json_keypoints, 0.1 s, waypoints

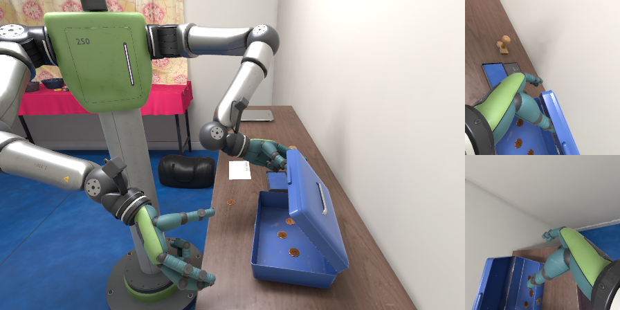R 719 131 130, 23 94 -24, 83 -32 -45, 96, tips 15 -13 123, 24 105 124, 7 106 125, -10 40 67, -21 39 60. L 583 409 157, 80 53 -29, 60 -74 30, 96, tips 15 12 123, 24 -106 124, 6 -106 125, -10 -40 66, -22 -39 60. Camera 1035 54 481, -82 33 -47, 38 93 -1
{"right": {"points": [692.1, 17.6, 159.0, 671.0, 149.2, 155.7, 767.8, 112.3, 103.6], "thumb": [15.1, -12.5, 122.9], "index": [23.9, 105.3, 124.3], "middle": [6.5, 106.3, 125.2], "ring": [-10.0, 40.0, 66.6], "little": [-21.1, 39.3, 59.5]}, "left": {"points": [486.9, 345.7, 190.9, 617.5, 365.9, 174.0, 548.2, 452.1, 139.1], "thumb": [15.4, 12.4, 122.8], "index": [23.8, -105.8, 124.3], "middle": [6.1, -106.3, 125.4], "ring": [-10.0, -40.2, 65.7], "little": [-21.7, -39.1, 60.1]}}

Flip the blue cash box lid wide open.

{"right": {"points": [704.0, -6.3, 196.8, 682.9, 125.1, 193.4, 779.1, 88.8, 141.6], "thumb": [15.3, -13.2, 122.4], "index": [23.9, 105.5, 124.3], "middle": [6.6, 106.2, 125.2], "ring": [-10.1, 40.2, 66.8], "little": [-21.6, 39.3, 59.5]}, "left": {"points": [512.6, 396.5, 216.5, 643.0, 417.5, 199.5, 573.6, 505.5, 170.2], "thumb": [18.2, 11.6, 122.7], "index": [23.5, -106.2, 124.1], "middle": [6.1, -105.7, 125.4], "ring": [-10.0, -40.2, 65.6], "little": [-21.9, -39.3, 59.7]}}
